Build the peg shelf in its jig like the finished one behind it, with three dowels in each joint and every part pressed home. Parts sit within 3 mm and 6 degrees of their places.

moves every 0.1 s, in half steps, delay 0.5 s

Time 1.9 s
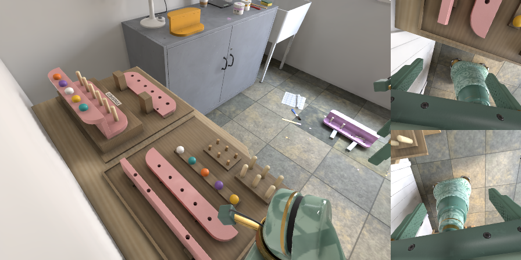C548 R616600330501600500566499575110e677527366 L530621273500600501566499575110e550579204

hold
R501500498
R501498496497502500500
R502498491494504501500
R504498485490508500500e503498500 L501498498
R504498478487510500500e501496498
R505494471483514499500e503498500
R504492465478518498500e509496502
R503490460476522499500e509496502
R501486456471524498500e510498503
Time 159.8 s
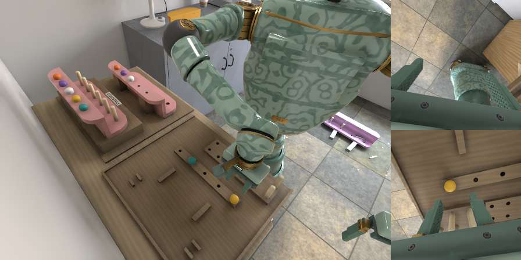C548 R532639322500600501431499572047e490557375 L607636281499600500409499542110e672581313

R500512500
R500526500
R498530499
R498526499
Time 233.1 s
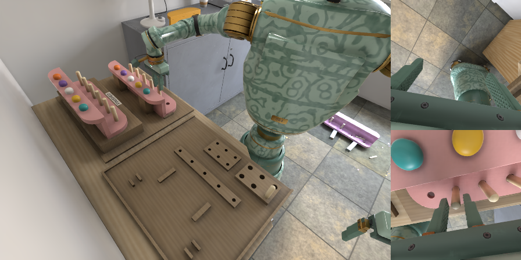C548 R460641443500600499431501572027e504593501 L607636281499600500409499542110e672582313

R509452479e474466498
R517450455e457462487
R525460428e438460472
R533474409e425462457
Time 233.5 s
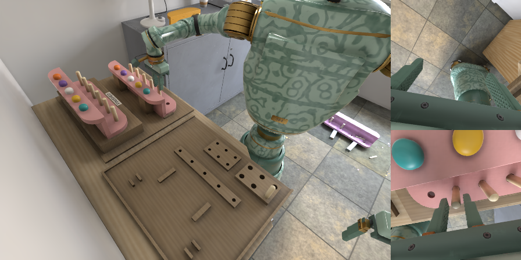C548 R461640443500600499431500572027e503592502 L607636281499600500409499542110e672582313

R535486398e417466444
R538494398e417466431
R541496398e418460419
R547496400e424458409
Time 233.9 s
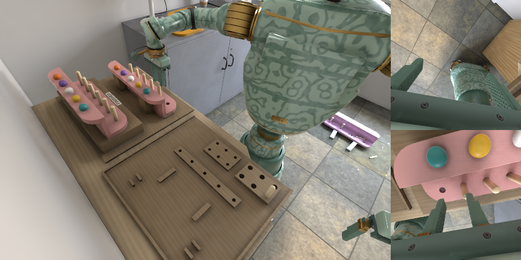C548 R463630436500600500431500572037e498585501 L607636281499600500409499542110e672582313

R552498404
R557498407
R562500409
R566500412
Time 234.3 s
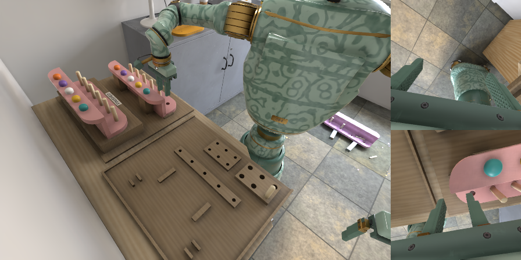C548 R471627414500600500431500572037e480577489 L607636281499600500409499542110e672582313

R570498415
R572498417
R575498419e501462367
R577498420e516462371
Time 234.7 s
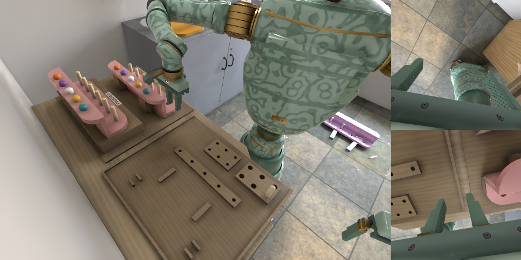C548 R483627394500600501431499572037e465566466 L607636281499600500409499542110e672582313

R579498424e526472378
R580498426
R580498426
R583498425
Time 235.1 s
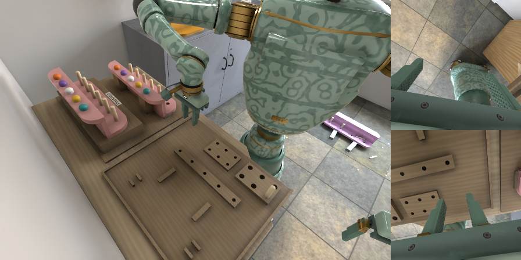C548 R499627376500600501431499572037e459557438 L607636281499600500409499542110e672582313

R583498425
R582498427
R582500427
R582502427
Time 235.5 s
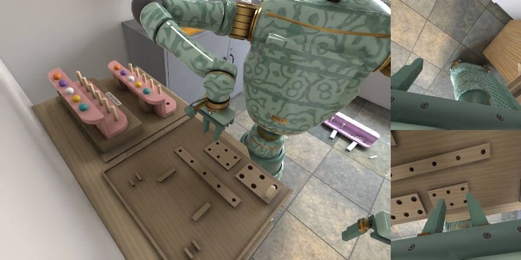C548 R516627359500600501431499572037e465550410 L607636281499600500409499542110e672582313

R582506427
R581510428
R572520437
R556528447
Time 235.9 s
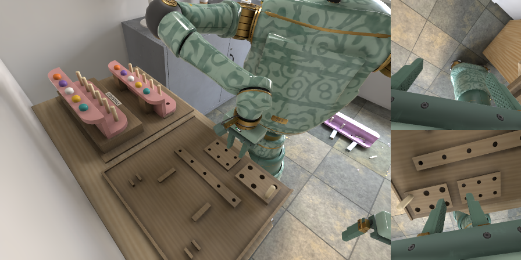C548 R534627344500600501431499572037e478548388 L607636281499600500409499542110e672582313

R535530464
R517528481
R505518491
hold
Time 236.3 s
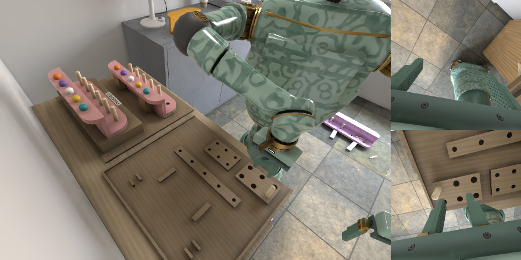C548 R553630329500600501431499572037e496550372 L607636281499600500409499542110e672582313

hold
hold
R500512500
R500524500
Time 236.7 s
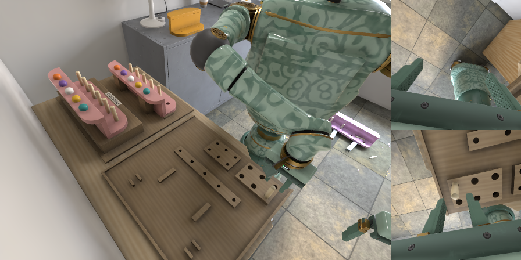C548 R560636322500600501431500572037e506556365 L607636281499600500409499542110e672582313

R499528502
R499524502
R500516500
hold
hold
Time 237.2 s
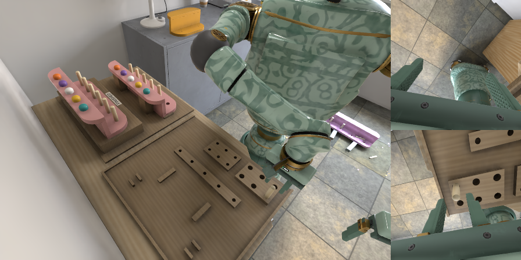C548 R560637322500600500431500572037e506558365 L607636281499600500409499542110e672582313

R499500502500500500464
hold
hold
hold
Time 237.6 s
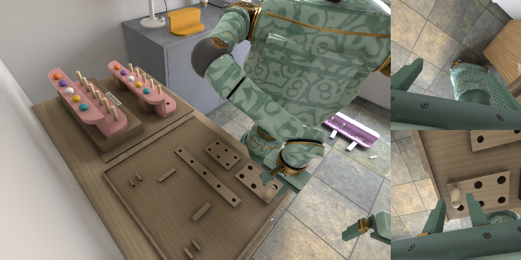C548 R560643322500600500431500572037e507561365 L607636281499600500409499542110e672582313

hold
hold
R502480501
R499456502
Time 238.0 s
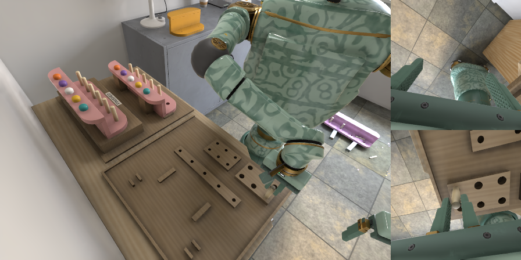C548 R560643322500600500431500572015e507561365 L607636281499600500409499542110e672582313

R496434505
R489420511
R474414523
R458416538
R442430552
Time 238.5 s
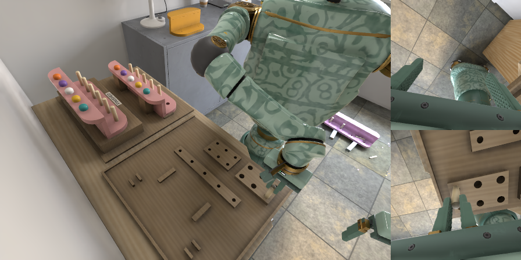C548 R560640322500600500431500572015e506560365 L607636281499600500409499542110e672582313

R431448560e428468561
R424466565
R421480570502500501500
R419490572
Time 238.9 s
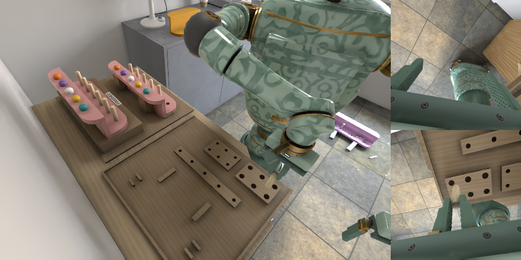C548 R555623325500600499431501572015e502549368 L607636281499600500409499542110e672582313

R417496572
R417500572
R418502570
R418502570
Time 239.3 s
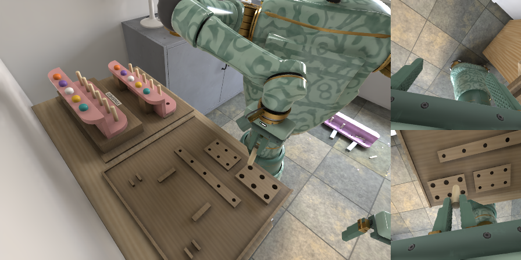C548 R540613338500600499431501572015e487541381 L607636281499600500409499542110e673582313

R418500573
R420500574
R421502576
R422502578
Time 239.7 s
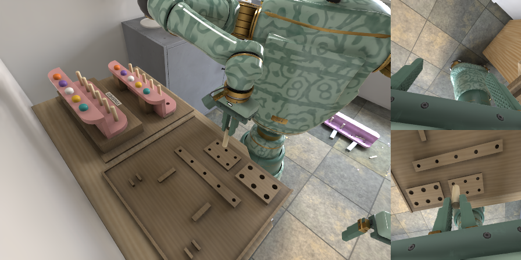C548 R522612354500600499431501572015e472541400 L607636281499600500409499542110e673582313

R426502579
R428502583
R431502586
R436502589
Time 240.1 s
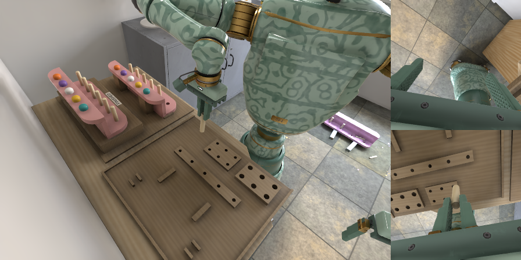C548 R505611369500600499431501572015e462546424 L607636281499600500409499542110e673582313

R442502592
R451502596
R462502602
R472510605
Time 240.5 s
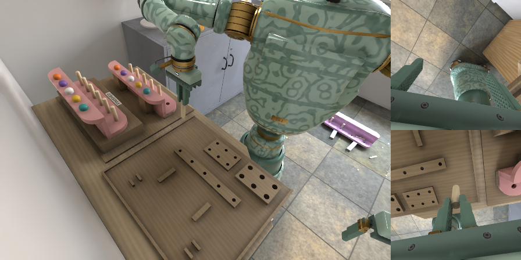C548 R489612386500600499431501572015e461556451 L607636281499600500409499542110e673582313

R478522604e581538588
R483544593e584532575
R487564579e583546559
R491576554e568558533
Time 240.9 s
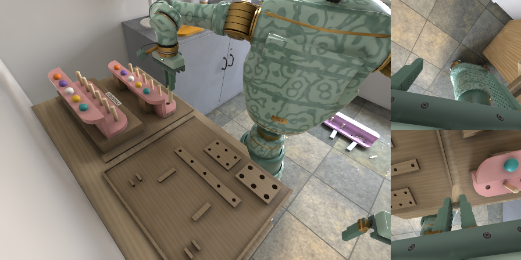C548 R477612406500600498431501572015e469571475 L607636281499600500409499542110e673582313

R495576529e550562511
R499562512e533548500
R501542506e518522499
R500520503e507506501
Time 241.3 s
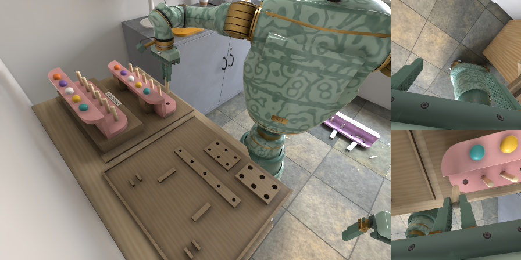C548 R472619427500600499431501572015e487581494 L607636281499600500409499542110e672582313

Re503502502
hold
hold
R500512500
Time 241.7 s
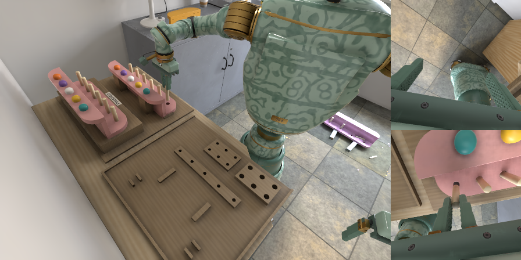C548 R471633432500600499431500572015e498594498 L607636281499600500409499542110e672582313

R500524500
R500524500e504502501
R500522500e502498501
R500522500e502498501
R500520500500500500500
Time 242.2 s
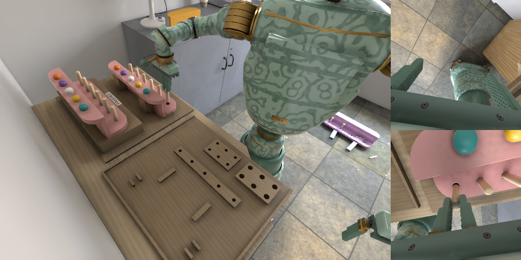C548 R471635432500600499431500572015e499594498 L607636281499600500409499542110e672582313

R502518501
hold
hold
hold
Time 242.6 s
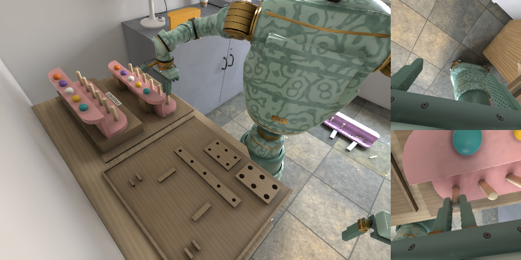C548 R471640432500600500431500572015e500595498 L607636281499600500409499542110e672582313

R502510501
R502504501500500497512e496488502
R500502500
R500494500
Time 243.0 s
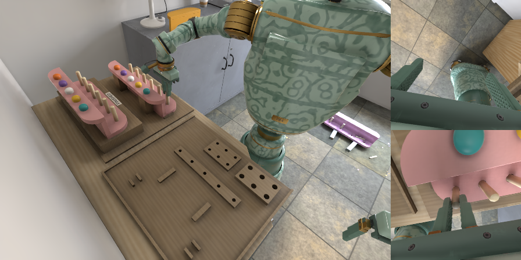C548 R471641432499600500431500572015e500595498 L608636281499600500409499542110e672582313

R502478501
R502462501
R498442499e480462503
R499422494e473454499
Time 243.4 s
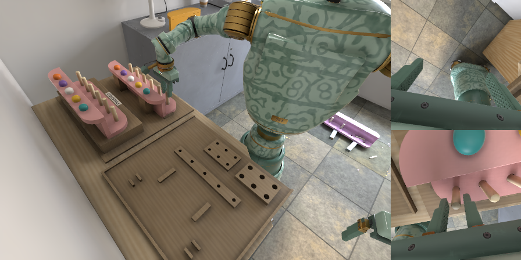C548 R471641432500600500431500572027e500594499 L607636281499600500409499542110e672582313

R500410487e463446492
R500406477500500500524e455440483
R501422460e445440470
R502444441e434450451
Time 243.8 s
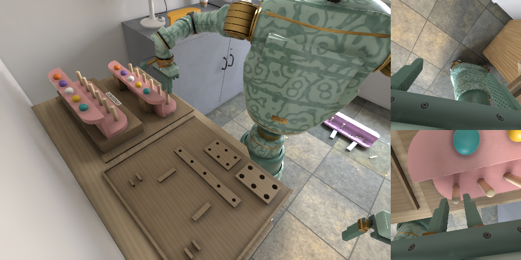C548 R471635432500600499431500572027e498590500 L607636281499600500409499542110e672582313

R507470422e429464435
R514490410e427470421
R531498410e435472417
R548500415e444474416
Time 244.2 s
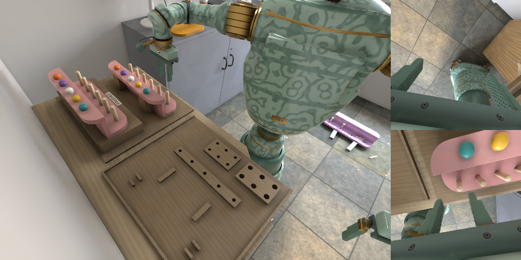C548 R471616428500600499431500572051e491578498 L607636281499600500409499542110e672582313

R555502429e454478422
R553508445
R538516464
R522520482
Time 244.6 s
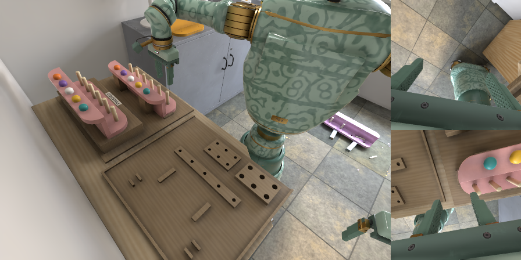C548 R474611411500600500431500572051e476569485 L607636281499600500409499542110e672582313

R509512495
hold
R500500500
hold
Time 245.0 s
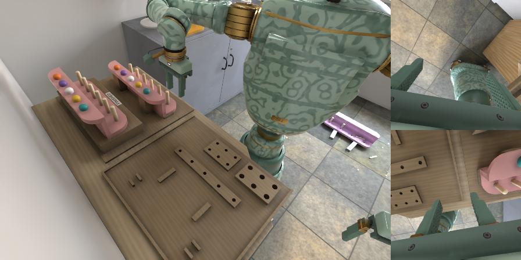C548 R485612397500600500431500572051e465564468 L607636281499600500409499542110e672582313

hold
hold
hold
hold
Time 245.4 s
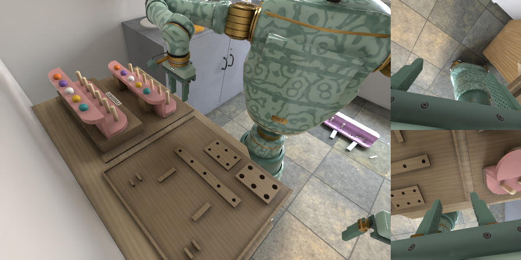C548 R487615395500600500431500572051e464564464 L607636281499600500409499542110e672582313

hold
hold
hold
hold
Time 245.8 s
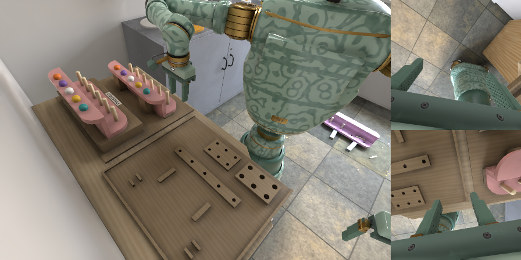C548 R486615395500600500431500572051e464564464 L607636281499600500409499542110e672582313

hold
hold
hold
hold
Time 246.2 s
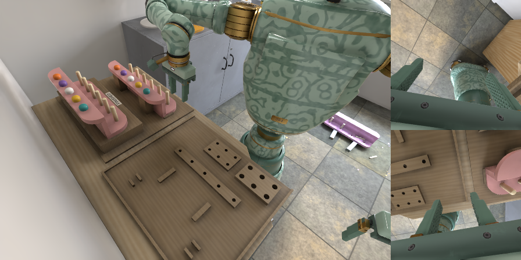C548 R486615395500600499431500572051e464564464 L607636281499600500409499542110e672582313

done
